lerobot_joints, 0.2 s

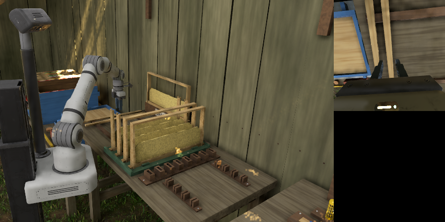R joints -59 44 72 0 63 42, 400 559 99, 0 0 -100, 28 -96 0, 35. Torso joints 400. Base. Camera 65 -1247 748, 33 88 -34, 94 -34 3
{"j1.pos": -58.7, "j2.pos": 43.9, "j3.pos": 72.4, "j4.pos": 0.1, "j5.pos": 63.4, "j6.pos": 42.3, "grip.pos": 32, "t1.pos": 400.5, "forward.pos": 0.0, "left.pos": 0.0, "turn_left.pos": 0.0}

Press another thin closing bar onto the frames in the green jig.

{"j1.pos": -59.6, "j2.pos": 45.1, "j3.pos": 77.5, "j4.pos": 0.1, "j5.pos": 57.2, "j6.pos": 43.2, "grip.pos": 32, "t1.pos": 400.5, "forward.pos": 0.0, "left.pos": 0.0, "turn_left.pos": 0.0}
